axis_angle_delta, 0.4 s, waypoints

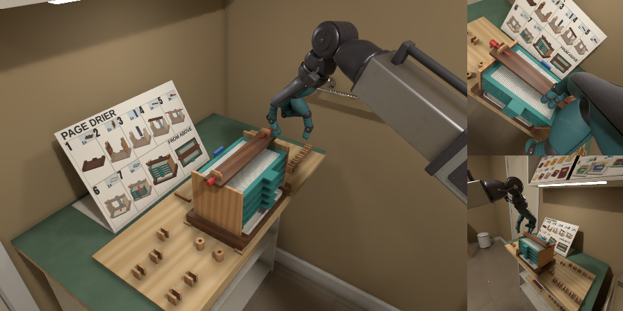R 702 -116 291, -24 -3 -97, 96 13 -24, 60, tips 15 10 122, 23 84 123, 6 85 123, -9 31 78, -18 32 70. Base. Camera 351 481 695, 54 -61 -57, -74 -67 2

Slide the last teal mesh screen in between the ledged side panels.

done
